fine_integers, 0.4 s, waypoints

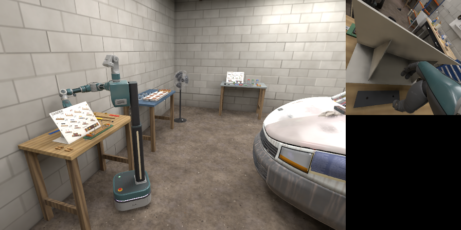R 524 -203 163, 4 3 -100, -45 89 1, 64, tips 15 8 124, 24 86 126, 7 86 126, -10 40 66, -21 39 60. Base. Camera 64 1782 768, -28 -90 -33, -96 30 0
52431,-20341,16332,-7202,30089,312,6366,1457,773,12437,2421,8644,12563,675,8633,12557,-973,4034,6579,-2141,3878,5964,0,0,0

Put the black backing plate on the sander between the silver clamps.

54065,-20889,4803,-11720,28644,513,6398,1463,753,12436,2419,8662,12563,672,8651,12559,-984,4036,6549,-2131,3933,5944,-11,-7,3
